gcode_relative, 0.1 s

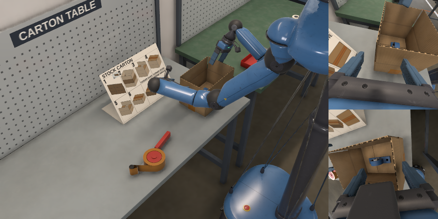R 548 -86 203, 20 38 -90, 0 -92 -38, 94. L 602 181 166, 0 -85 -53, -100 0 0, 94. Base. Camera -327 1316 1348, 50 -54 -68, -75 -66 -2

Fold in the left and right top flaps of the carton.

T1 G91 G1 X-0.1 Y10.5 Z-2.4 A-1.2 B-0.1 C0.0 S94.0
T2 G91 G1 X-0.4 Y-10.4 Z-1.7
